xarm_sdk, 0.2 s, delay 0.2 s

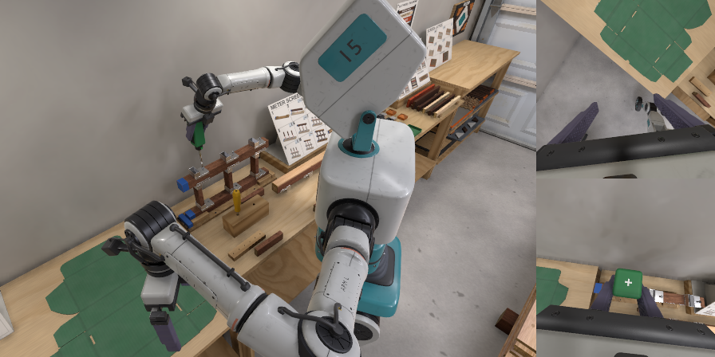R 637 -153 386, 45 -24 -86, -47 -88 0, 42. L 345 455 383, 0 0 -100, 33 -94 0, 128. Base. Camera 63 718 1020, 25 -72 -64, -95 -32 -1
right.set_servo_cartesian([636.8, -152.6, 385.8, -179.9, -30.6, -28.3])
right.set_gripper_position(278)
left.set_servo_cartesian([344.9, 455.4, 383.2, -179.9, -0.2, 19.5])
left.set_gripper_position(850)
base.move(0.0, 0.0, 0.0)

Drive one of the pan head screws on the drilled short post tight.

right.set_servo_cartesian([637.4, -153.0, 377.0, -180.0, -30.2, -28.3])
right.set_gripper_position(211)
left.set_servo_cartesian([345.7, 454.9, 383.2, -179.9, -0.1, 19.5])
